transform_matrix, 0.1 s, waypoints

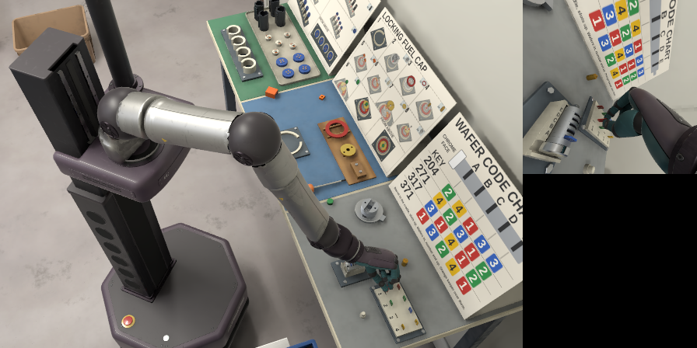R 714 7 48, 47 -37 -80, 77 61 17, 0, tips 15 41 125, 17 54 126, 6 44 67, -10 41 60, -21 40 54. Base. Camera 674 -592 1275, -25 53 -81, 92 40 -3
matrix: -0.425 0.773 0.471 0.714 0.700 0.610 -0.370 0.007 -0.574 0.172 -0.801 0.048; gripper: 0.000; thumb: 0.015 0.041 0.125; index: 0.017 0.054 0.126; middle: 0.006 0.044 0.067; ring: -0.010 0.041 0.060; little: -0.021 0.040 0.054
base: 0.000 0.000 0.000

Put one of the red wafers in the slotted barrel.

matrix: -0.422 0.769 0.480 0.709 0.694 0.615 -0.375 0.008 -0.584 0.174 -0.793 0.069; thumb: 0.016 0.048 0.122; index: 0.018 0.048 0.124; ring: -0.010 0.040 0.061
